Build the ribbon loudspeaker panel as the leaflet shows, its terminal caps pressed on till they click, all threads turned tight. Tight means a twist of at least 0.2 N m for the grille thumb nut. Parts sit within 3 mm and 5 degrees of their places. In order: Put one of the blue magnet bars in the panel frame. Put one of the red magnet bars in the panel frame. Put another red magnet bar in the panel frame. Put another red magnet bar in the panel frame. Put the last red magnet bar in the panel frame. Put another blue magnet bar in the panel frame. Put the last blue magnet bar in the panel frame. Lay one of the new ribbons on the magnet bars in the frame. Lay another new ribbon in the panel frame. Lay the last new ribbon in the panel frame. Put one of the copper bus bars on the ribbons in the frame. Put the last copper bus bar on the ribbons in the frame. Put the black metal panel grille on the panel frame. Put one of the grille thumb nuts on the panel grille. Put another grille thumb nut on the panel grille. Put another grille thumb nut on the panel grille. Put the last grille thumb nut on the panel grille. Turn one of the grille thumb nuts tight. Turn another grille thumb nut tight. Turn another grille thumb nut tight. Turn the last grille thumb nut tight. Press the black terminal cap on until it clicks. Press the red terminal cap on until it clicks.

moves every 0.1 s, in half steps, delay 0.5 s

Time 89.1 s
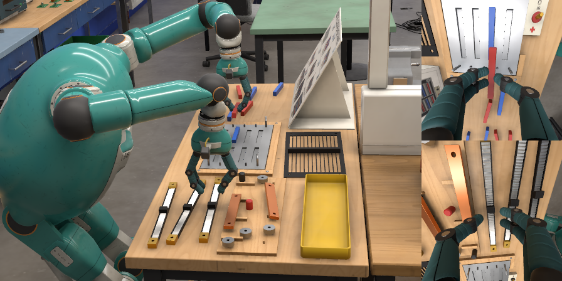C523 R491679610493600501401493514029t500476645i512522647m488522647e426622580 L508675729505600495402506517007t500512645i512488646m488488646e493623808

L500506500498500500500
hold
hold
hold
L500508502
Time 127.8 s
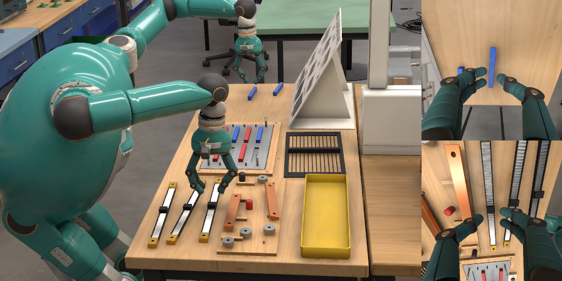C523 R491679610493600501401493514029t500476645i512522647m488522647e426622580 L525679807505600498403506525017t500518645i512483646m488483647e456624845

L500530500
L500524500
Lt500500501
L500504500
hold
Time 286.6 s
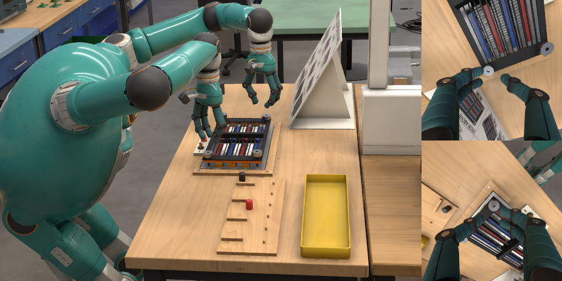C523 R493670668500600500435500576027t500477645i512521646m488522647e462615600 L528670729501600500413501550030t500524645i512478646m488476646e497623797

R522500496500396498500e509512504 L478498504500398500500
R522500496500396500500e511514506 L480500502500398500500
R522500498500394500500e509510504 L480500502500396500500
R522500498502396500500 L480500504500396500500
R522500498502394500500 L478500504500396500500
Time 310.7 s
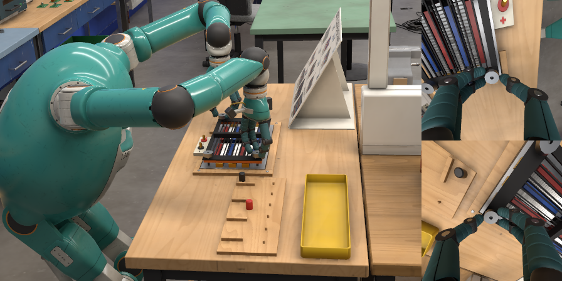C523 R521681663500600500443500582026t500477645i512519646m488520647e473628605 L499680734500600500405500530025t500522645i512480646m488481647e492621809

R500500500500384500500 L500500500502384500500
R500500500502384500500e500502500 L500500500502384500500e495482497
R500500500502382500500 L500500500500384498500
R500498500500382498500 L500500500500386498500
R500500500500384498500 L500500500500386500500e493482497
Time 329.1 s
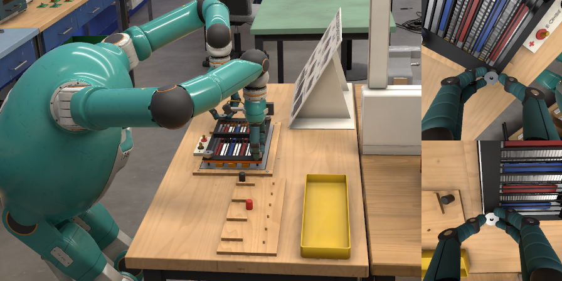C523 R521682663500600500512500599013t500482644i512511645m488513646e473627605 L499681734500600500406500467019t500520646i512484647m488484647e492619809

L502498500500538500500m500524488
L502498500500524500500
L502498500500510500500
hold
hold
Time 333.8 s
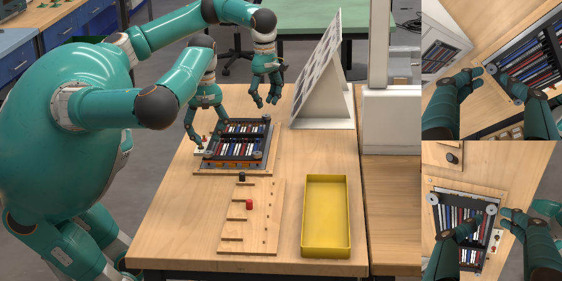C523 R489672668500600500400500491029t500477645i512522646m488522647e465625598 L531671728500600500425500434028t500523645i512478646m488478646e496617795

R500510500 L500512500
hold
hold
R500502500t500504500i500496500m500496500 L500502500t500496500i500503500m500503500
R500504500i500495500m500495500 L500504500t500495500i500504500m500504500
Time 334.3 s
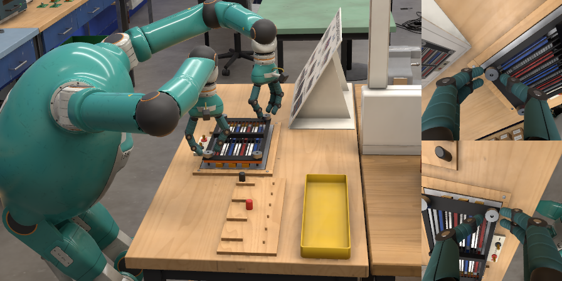C523 R490680668500600500400500491029t500477645i512522646m488522647e466629598 L531679729500600500425500434028t500523645i512478646m488478646e497621796

Rt500504500m500495500 Lt500495500i500504500m500504500
Rt500504500i500495500m500495500 Lt500498500i500504500m500504500
Rt500499500i500495500m500495500 Lt500501500i500504500m500504500
R500500500500502500500i500495500m500495500 L502500500i500504500m500504500
R500502500500504500500t500506498i500496499m500496499 L502500500500504500500i500499500m500504500
R500502500500510500500t500521492i500487495m500488495 L500500500500510500500i500499500m500504500
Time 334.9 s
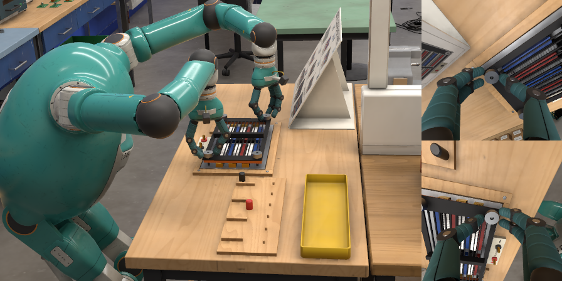C523 R490682668500600500400500491023t500479645i512520646m488519647e466629597 L531681729500600500425500434023t500520645i512480646m488480646e497622796

R502500500500520500500t500531484i500478489m500479489 L500502500500518500500t500492497i500505498m500504498
R500500500500528500500t500533481i500475487m500476487 L500502500500528500500t500482493i500514495m500512495
R500500500500536500500t500533481i500474487m500475487 L500500498500536500500
R500500500500538500500t500532482 L500498500500536500500t500481492i500513495m500513495
R500498500500524500500 L500500500500524500500t500479490i500516494m500515493
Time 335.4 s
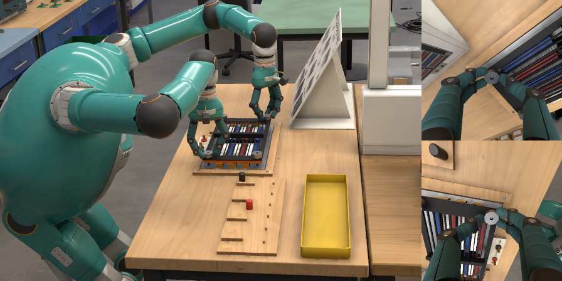C523 R489682668500600500400500493019t500479645i512516647m488514647e466629597 L531681729500600500424500435019t500521646i512484647m488485646e497622796

Lt500475488i500518492m500517492
Lt500472486i500521491m500519491
Lt500470483i500523489m500521489
Lt500469482i500525488m500523489
hold
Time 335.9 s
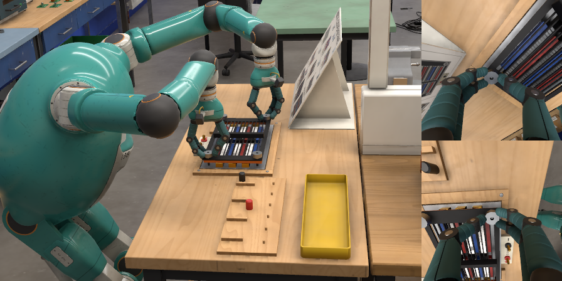C523 R490682668500600500402500519014t500483645i512515646m488513646e466629597 L531681729500600500410500457015t500518645i512486646m488487646e498623796

hold
L502498500
hold
hold
R500498498500520500500e496488501 L502498500500516500500
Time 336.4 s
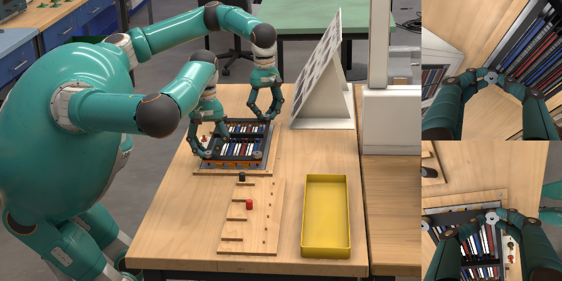C523 R490682668500600500402500521015t500482645i512515646m488513646e466629597 L531682729500600500409500460014t500517644i512486646m488487645e498623796

R500498498500534500500 L502498500500528500500
R500498500500526500500 L502498500500522500500
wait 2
Rt500525488i500481491m500480491 L502498500500500500500t500476488i500519491m500517492
R498498500500498500500t500509497i500493498m500493498 L502498500500498500500t500492497i500507498m500506498
R498498500500496500500t500499500i500501500m500501500 L502498500500498500500t500501500i500499500m500499500
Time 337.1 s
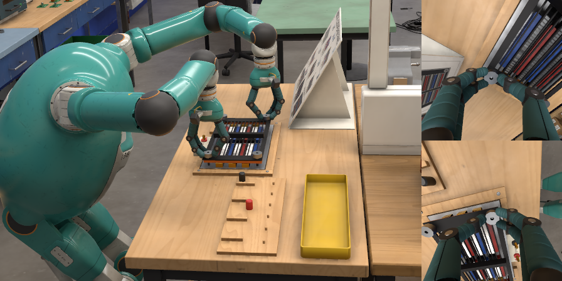C523 R490682668500600500406500535015t500482645i512514646m488514646e465628597 L531682729500600500405500470014t500517644i512486646m488488645e498623796

R500498500500496500500t500498500i500502500m500502500 L500498498498498500500t500502500i500498500m500498500
R500500500500496500500t500498500i500503500m500503500 L500500498498496500500t500502500i500497500m500497500
R500498498500494500500t500497500i500503500m500503500 L500496500500496500500t500502500i500497500m500497500
R502482498500490498500i500503500 L498478502i500497500m500497500
R503468495500482498500i500504500m500504500 L495460513i500498500e490476510
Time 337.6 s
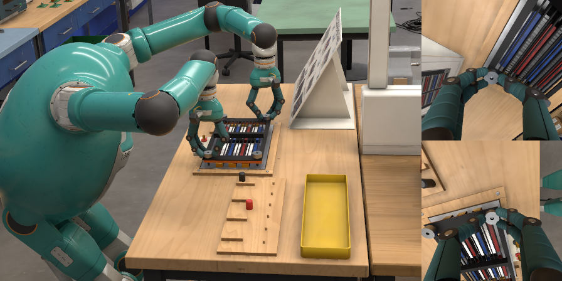C523 R490682668500600500406500535017t500481645i512515647m488515647e465628597 L531681729500600500405500469015t500519645i512486646m488487646e498623796

R506468491500464500500t500501500 L482456551t500499500i500498500m500496500e473470548
R510478488500448500500t500501500 L467462590500502500500t500501500i500497500
R512486487500440498500t500501500 L459468610500504500500m500496500
R513494485500438498500t500499500m500501500 L459472612500504502500
R513496485500438498500 L459474612500504502500m500498501
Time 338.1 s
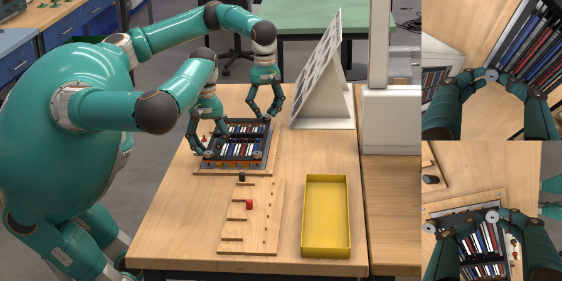C523 R490679668501600500404501528025t500477645i512519647m488519647e465627597 L531678729500600500406500467023t500522645i512481646m488483646e498622796

R511498485500440498500 L459474610500504502500
R511498485498440498500e492502491 L461474608
R513498485498438498500e493496495 L463476597500502502500
R513498485500438498500e493504493 L474482573500504502500
R511498485500438498500e495508495 L485490546
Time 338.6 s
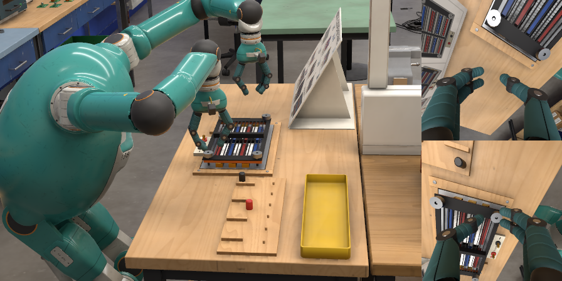C523 R493675664501600500402501478027t500477645i512522647m488522647e463627596 L522669755500600500405500469028t500523645i512478646m488478646e486617817

R511498484498438498500e495506495 L492496520
R513496485498438498500e495500497
R513500485498440498500 L500500500
R511498485500440498500
R511498485498438498500
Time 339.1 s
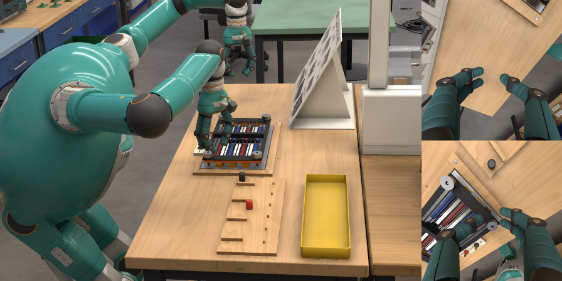C523 R496674660503600500430502429028t500477645i512522647m488522647e461628594 L514663780500600500404500472028t500523645i512478646m488477647e467617836

R513498485498438498500
R513498485498438498500
R511498485498440498500
R511496485498440498500
R511496485498438498500e493498495
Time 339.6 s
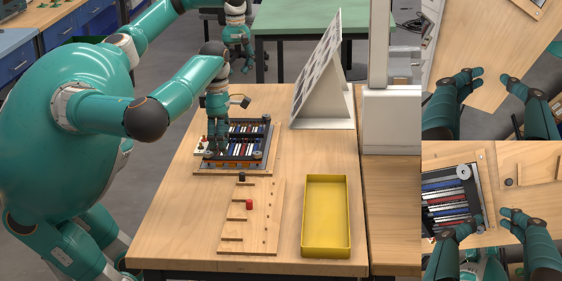C523 R499673656504600501480501402028t500477645i512522647m488522647e460629593 L513662781500600500404500472028t500523645i512478646m488477647e465617838

R513498485498438498500
R514498487498438498500
R512498487498438498500
R511498485497440496500
R511498485495440497500
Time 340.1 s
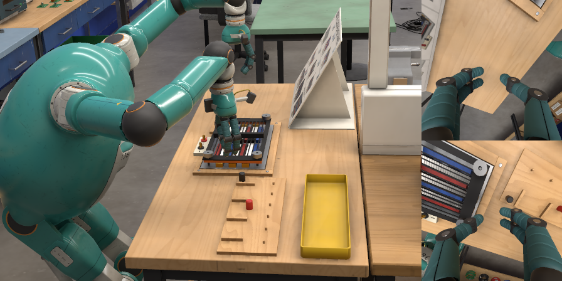C523 R502673652504600501536499407028t500477645i512522647m488522647e459631592 L513662781500600500404500472028t500523645i512478646m488477647e465617838

R511498485496438499500
R513498485496438499500e495498497
R513500485497440496500
R513502485497440496500
R511510485496442499500
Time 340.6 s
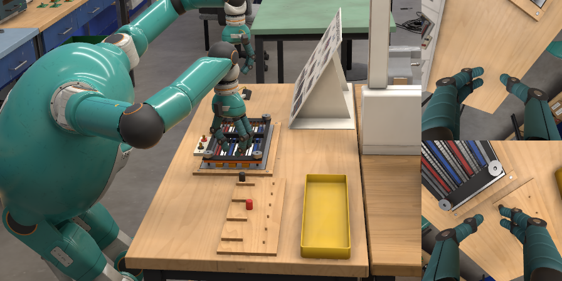C523 R506672648506600501581496442028t500477645i512522647m488522647e457632591 L513662781500600500404500472028t500523645i512478646m488477647e465617838

R506520491496458499500
R503526495498478498500
R502518498500492500500
hold
hold
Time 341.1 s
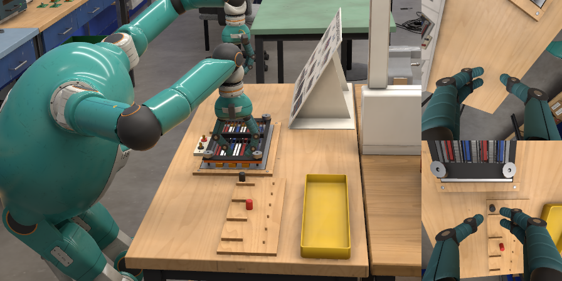C523 R509672644507600501600493495028t500477645i512522647m488522647e456633590 L513662781500600500404500472028t500523645i512478646m488477647e465617838

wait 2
R498514500t500503499i500498499m500498499
R496528501t500511496i500491497m500491497
R496536501t500503499i500497499m500497499
R498536500t500511497i500491498m500491498
R498532500t500500501i500500501m500500501
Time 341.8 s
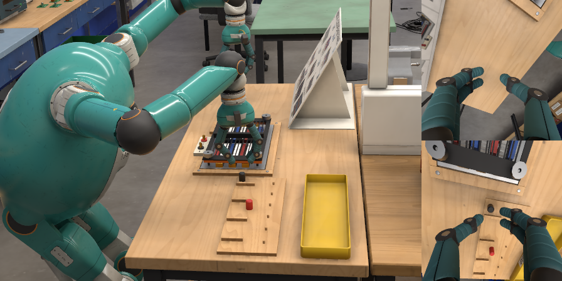C523 R510676643507600501599493510028t500477645i512522647m488522647e456635589 L513662781500600500404500472028t500523645i512478646m488477647e465617838

R500524500t500508498i500494499m500494499
R500512500t500493503i500505502m500505502
hold
Rt500492503i500506502
Rt500497501
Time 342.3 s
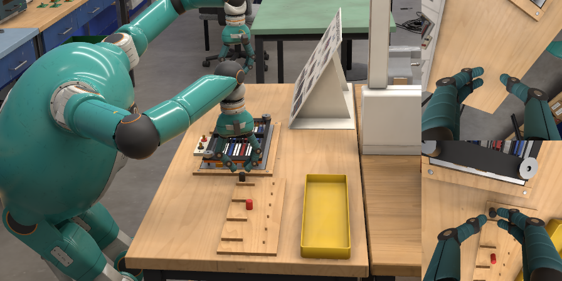C523 R509683643507600501599493510015t500484643i512516645m488516645e455637588 L513662781500600500404500472028t500523645i512478646m488477647e465617838

Rt500504500i500496500m500496500
Rt500506500m500495500
Ri500494500m500495500
Rt500505500i500495500m500495500
Rt500505500i500495500m500495500
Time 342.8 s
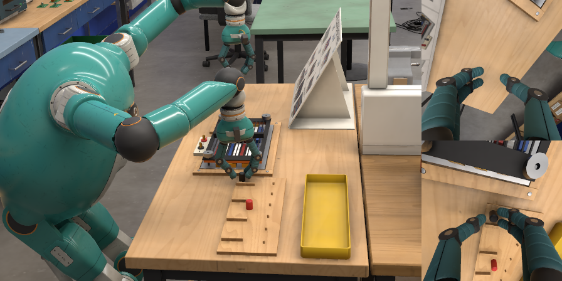C523 R509687643507600501599493510021t500481645i512518647m488518646e455638588 L513662781500600500404500472028t500523645i512478646m488477647e465617838

Rt500505500i500494500m500495500
Rt500502499i500498499m500499499
Rt500507496i500495497m500494497
Rt500513493i500491495m500490495
R500498500t500516492i500488495m500487495
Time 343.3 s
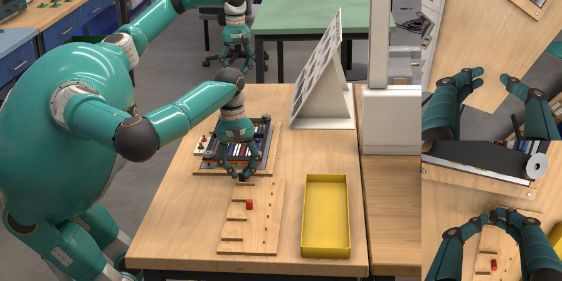C523 R509686643507600501599493510010t500486646i512513647m488514647e455638588 L513662781500600500404500472028t500523645i512478646m488477647e465617838

R500492500
R500476500
R497458505500496500500
R487446527498484500500
R472444555498470500500e529478521
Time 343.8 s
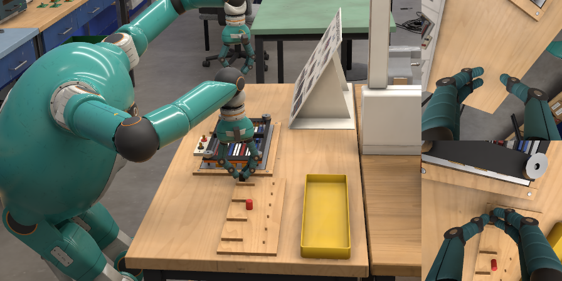C523 R509686643507600501599493510005t500489645i512511646m488511646e455638588 L513662781500600500404500472028t500523645i512478646m488477647e465617838

R459464578498454502500
R452486593500444502500
R449496600500440502500
R447498602500440502500
R447500602500440500500t500513494i500492496m500487494e563502567
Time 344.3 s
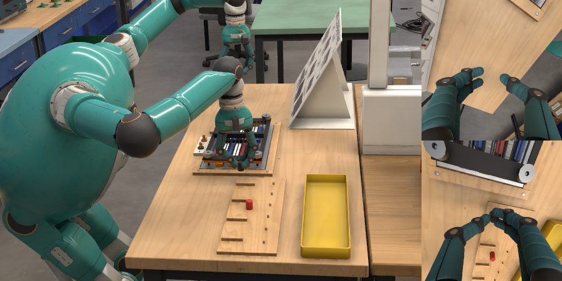C523 R508678646507600501599493515003t500490644i512509646m488511647e456636589 L513662781500600500404500472028t500523645i512478646m488477647e465617838

R449498600500440500500e561502571
R450498596502442500500e556502574
R454502587502448502500e548502576
R471512557502468500500
R487524525502486500500
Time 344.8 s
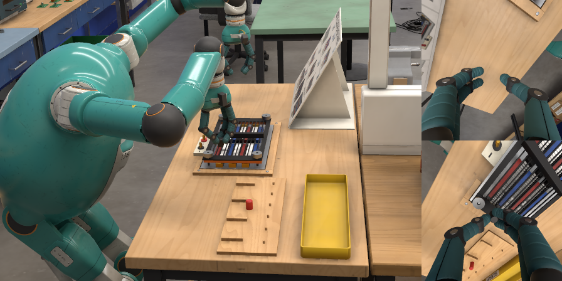C523 R496673671505600504579494561003t500490644i512509646m488511647e470635600 L513662781500600500404500472028t500523645i512478646m488477647e465617838

R495518507
hold
R500500500500500502500
hold
R502500500500500500500
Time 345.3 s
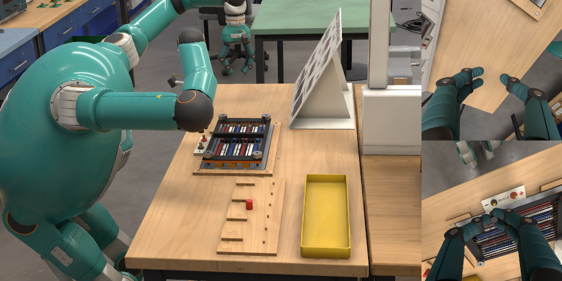C523 R484674694503600506543493590003t500490644i512509645m488511646e484636619 L513662781500600500404500472028t500523645i512478646m488477647e465617838

hold
R500500500
hold
hold
hold
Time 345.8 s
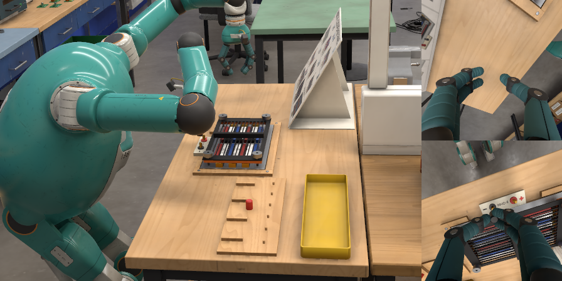C523 R483676695502600507541493591003t500490644i512509645m488511646e484638619 L513662781500600500404500472028t500523645i512478646m488477647e465617838

hold
R500502500
hold
Ri500492497m500486493
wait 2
R498506502497500496500
R499514504494500493500
R499520504
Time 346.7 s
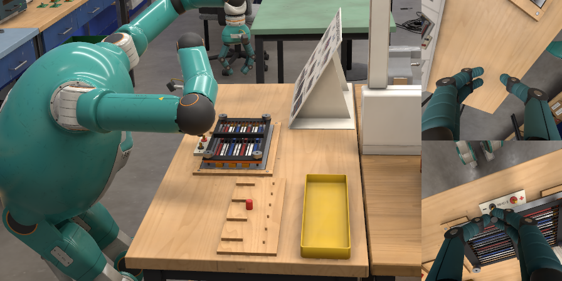C523 R483676695503600507541493591003t500490644i512509645m488511646e484638619 L513662781500600500404500472028t500523645i512478646m488477647e465617838

R498520502
R500516500
R500510500
R500508500
R500508500
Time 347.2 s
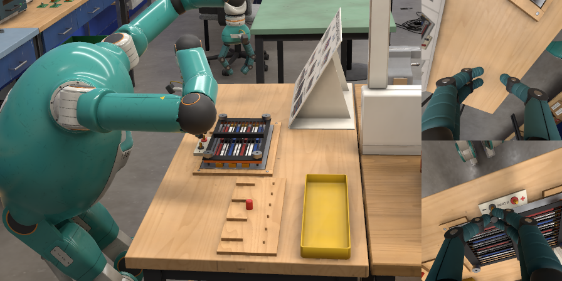C523 R483678696506600504540494591003t500490644i512509646m488511646e485638620 L513662781500600500404500472028t500523645i512478646m488477647e465617838

R500510500
R500508500
R500506500
R500502500
hold
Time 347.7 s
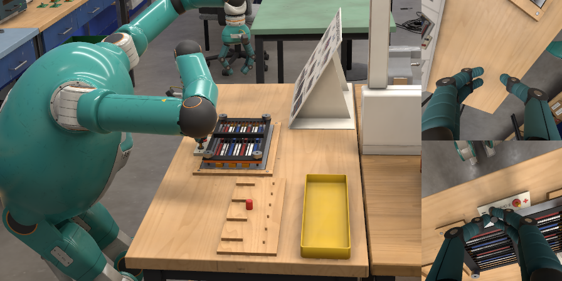C523 R483682696506600504540494591003t500490644i512509646m488511646e485640621 L513662781500600500404500472028t500523645i512478646m488477647e465617838

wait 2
R500504500
R500508500
R500512500
R500512500
R500512500
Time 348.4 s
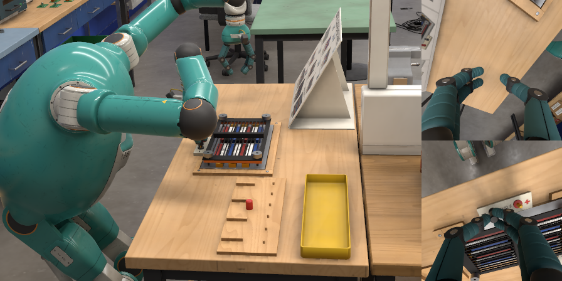C523 R483683696506600504540494591003t500490644i512509646m488511646e485641621 L513662781500600500404500472028t500523645i512478646m488477647e465617838

R500516500
hold
Ri500494498
R500506500
R500502500
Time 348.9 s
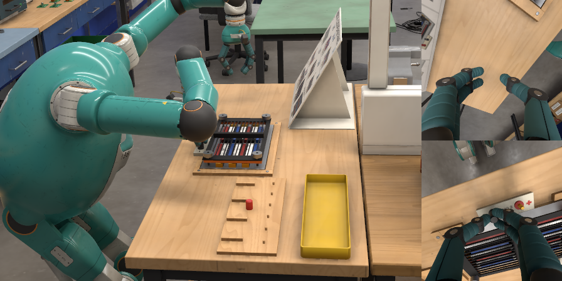C523 R483685696506600504540494591003t500490644i512508645m488511646e485642620 L513662781500600500404500472028t500523645i512478646m488477647e465617838

R500496500
R500492500
hold
hold
R500498500t500510496i500494498m500489495
R500500500t500503499i500498500m500496499
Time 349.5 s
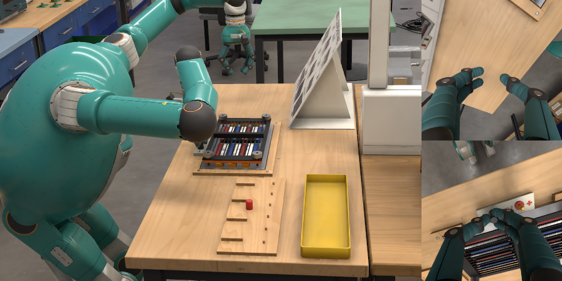C523 R483685696506600505540493591003t500490644i512508645m488511646e485643620 L513662781500600500404500472028t500523645i512478646m488477647e465617838

Rt500499500i500501500m500501500
Rt500498500i500502500m500502500
Rt500497500i500504500m500503500
R502496500t500496500i500505500m500504500
R502478498t500494500i500509500m500506499
R504458489500504500500i500509500
R514452458500518500500i500505500m500502500
R525458423500534502500i500501501
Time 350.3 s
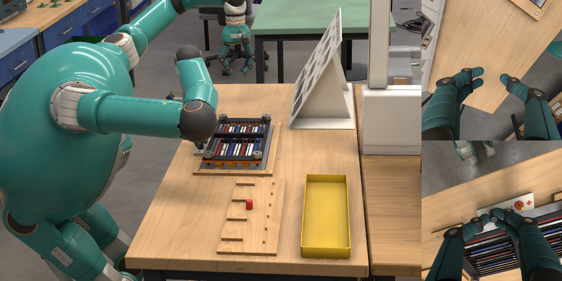C523 R483685696506600504540494591006t500488645i512510646m488513647e485642620 L513662781500600500404500472028t500523645i512478646m488477647e465617838

R534474397500544502500e436480407
R538488384500550502500t500499500e421484402
R539494382500552500500e414490407
R540494384500552500500e415488423
R539496382500552500500e416484437
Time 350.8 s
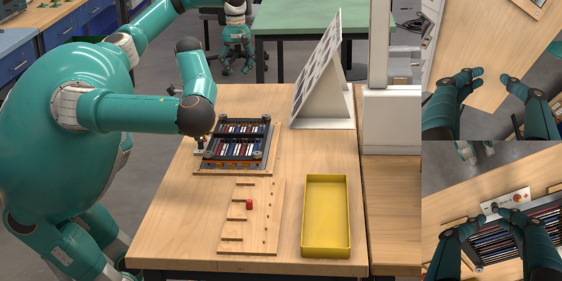C523 R484678692506600504545494589021t500482645i512519646m488519646e483638617 L513662781500600500404500472028t500523645i512478646m488477647e465617838

R539494382502550500500
R539494382502550500500
R541494381500552500500
R542494383500552500500
R540496384500550500500
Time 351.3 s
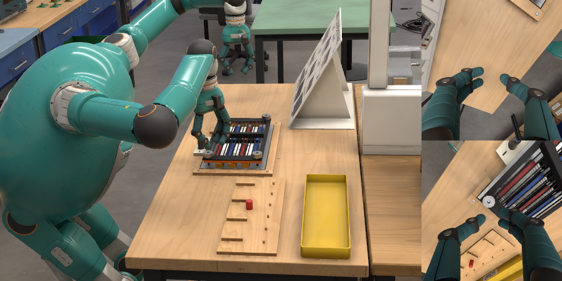C523 R494674661506600502580493559021t500480645i512519647m488519646e462634593 L513662781500600500404500472028t500523645i512478646m488477647e465617838

R537498389500548498500
R533504400500544498500
R524518436500528498500
R511528475500510500500
R503520495
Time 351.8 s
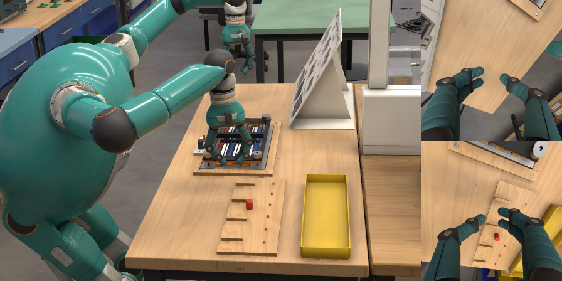C523 R505672629507600501599493515021t500480645i512519647m488519646e443630583 L513662781500600500404500472028t500523645i512478646m488477647e465617838

R500508500
hold
hold
hold
R500514498
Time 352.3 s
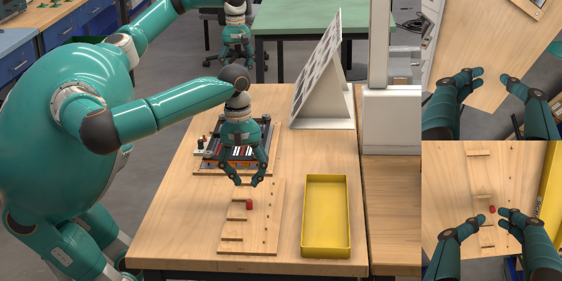C523 R511675608507600500598493484021t500480645i512519647m488519646e439630581 L513662781500600500404500472028t500523645i512478646m488477647e465617838

R501528494
R501536494500502500500
R501538496
R500534498
R500524500
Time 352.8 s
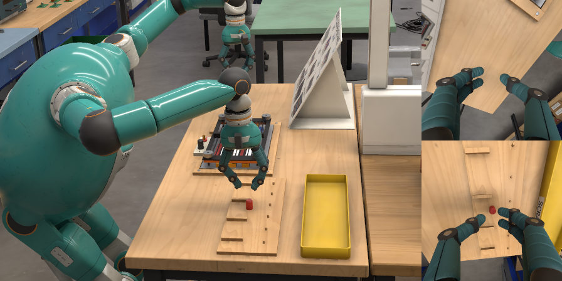C523 R512676607507600499599493484021t500480645i512519647m488519646e438631581 L513662781500600500404500472028t500523645i512478646m488477647e465617838

R500512500
hold
hold
R500500500
Rt500503501i500495500m500497501
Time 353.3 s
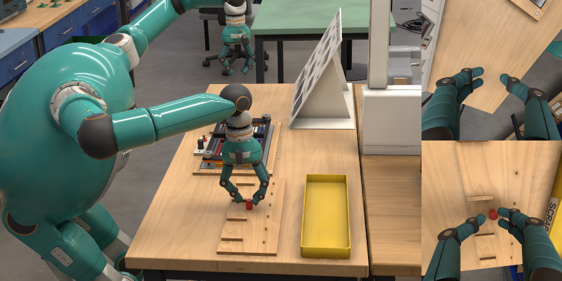C523 R512686606507600499598493484021t500480645i512519647m488519646e437632581 L513662781500600500404500472028t500523645i512478646m488477647e465617838

Rt500504501m500496501
Rt500504500i500494500m500495500
Rt500506500i500494500m500494500
Rt500506500i500494500m500494500
Rt500505500i500494500m500494500
Rt500503499i500497499m500497499
Rt500509495i500493496m500493496
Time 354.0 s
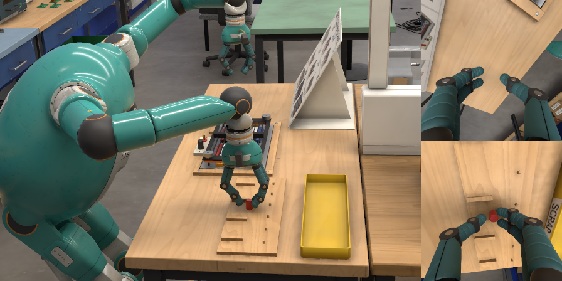C523 R512687606507600499598493484017t500483646i512515647m488517647e437633581 L513662781500600500404500472028t500523645i512478646m488477647e465617838

Rt500515492i500489494m500489494
R500498500t500516492i500488494m500487494
R500490500
R500472502e503486504
R497454507500496500500
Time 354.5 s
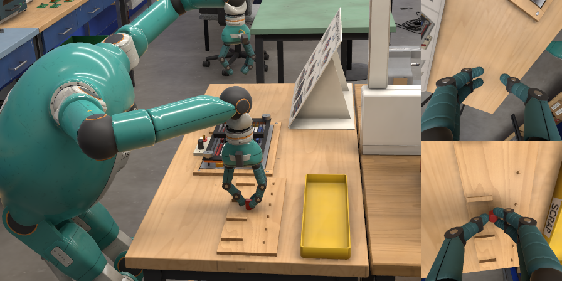C523 R512687606507600499598493484007t500487646i512510648m488512648e437633581 L513662781500600500404500472028t500523645i512478646m488477647e465617838

R491444535500486500500
R481446567498476500500
R474466595498466502500
R470488614500458502500
R467500621500454502500
